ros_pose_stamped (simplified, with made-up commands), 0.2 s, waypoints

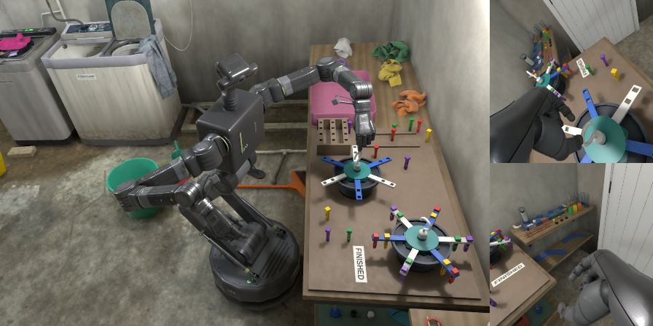R 301 -437 270, 44 48 -76, 75 -66 1, 23, tips 14 20 124, 15 74 125, 7 43 74, -10 41 66, -21 40 60. L 508 149 256, 0 1 -100, -49 87 1, 13, tips 15 -27 124, 15 -67 125, 7 -44 74, -9 -41 66, -22 -39 59. Base. Camera 862 -1132 1352, -44 61 -66, 86 50 -12
right_pose: {position: {x: 0.3014, y: -0.4372, z: 0.2701}, orientation: {x: -0.855, y: -0.385, z: -0.319, w: 0.139}}
right_gripper: {position: 0.0233}
right_thumb: {thumb_x: 0.0143, thumb_y: 0.0202, thumb_z: 0.1238}
right_index: {index_x: 0.0151, index_y: 0.0738, index_z: 0.1252}
right_middle: {middle_x: 0.0065, middle_y: 0.0433, middle_z: 0.0745}
right_ring: {ring_x: -0.0097, ring_y: 0.0406, ring_z: 0.0660}
right_little: {little_x: -0.0211, little_y: 0.0396, little_z: 0.0597}
left_pose: {position: {x: 0.5080, y: 0.1494, z: 0.2564}, orientation: {x: -0.254, y: 0.967, z: 0.003, w: 0.001}}
left_gripper: {position: 0.0130}
left_thumb: {thumb_x: 0.0145, thumb_y: -0.0272, thumb_z: 0.1241}
left_index: {index_x: 0.0150, index_y: -0.0668, index_z: 0.1254}
left_middle: {middle_x: 0.0065, middle_y: -0.0436, middle_z: 0.0740}
left_ring: {ring_x: -0.0095, ring_y: -0.0405, ring_z: 0.0665}
left_little: {little_x: -0.0215, little_y: -0.0387, little_z: 0.0593}
base: {forward: 0.0000, left: 0.0000, turn_left: 0.000}

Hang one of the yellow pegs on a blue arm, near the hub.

right_pose: {position: {x: 0.3014, y: -0.4371, z: 0.2702}, orientation: {x: -0.855, y: -0.385, z: -0.319, w: 0.140}}
right_gripper: {position: 0.0237}
right_thumb: {thumb_x: 0.0144, thumb_y: 0.0201, thumb_z: 0.1238}
right_index: {index_x: 0.0150, index_y: 0.0735, index_z: 0.1252}
right_middle: {middle_x: 0.0065, middle_y: 0.0434, middle_z: 0.0746}
right_ring: {ring_x: -0.0097, ring_y: 0.0406, ring_z: 0.0661}
right_little: {little_x: -0.0209, little_y: 0.0396, little_z: 0.0598}
left_pose: {position: {x: 0.5019, y: 0.1157, z: 0.2630}, orientation: {x: -0.288, y: 0.958, z: 0.003, w: 0.001}}
left_gripper: {position: 0.0168}
left_thumb: {thumb_x: 0.0150, thumb_y: -0.0247, thumb_z: 0.1241}
left_index: {index_x: 0.0150, index_y: -0.0696, index_z: 0.1251}
left_middle: {middle_x: 0.0065, middle_y: -0.0431, middle_z: 0.0736}
left_ring: {ring_x: -0.0095, ring_y: -0.0407, ring_z: 0.0657}
left_little: {little_x: -0.0213, little_y: -0.0393, little_z: 0.0588}
